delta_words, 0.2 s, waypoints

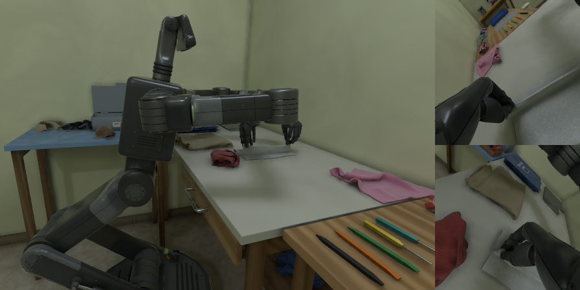R 136 277 1051, 3 100 -8, -38 9 92, 0, tips 16 40 126, 22 54 126, 6 52 127, -11 43 120, -27 49 109. L 344 280 1126, 1 100 -3, -39 3 92, 0, tips 14 -46 123, 22 -50 125, 4 -46 124, -13 -47 122, -28 -49 110. Base. Camera 1139, 1 26 96, 100 -4 0

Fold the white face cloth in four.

R right 1 down 9 near 4 tipaway 0t504538481i497480491m498487493r500500500l500500500 L right 2 down 8 near 6 tipaway 1t505473485i497519491m501506496r500500500l500500500 B500500500
